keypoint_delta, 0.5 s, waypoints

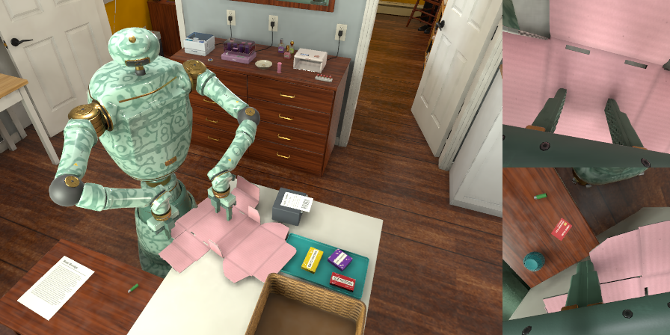R -329 1078 839, -1 100 -1, 66 1 75, 0. L -122 1074 946, 0 100 0, 76 0 -65, 54. Base. Camera 1088, -1 66 75, 100 1 0

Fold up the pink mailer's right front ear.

R492469489539498545538488545 L501511499502501499496500505 B500500500
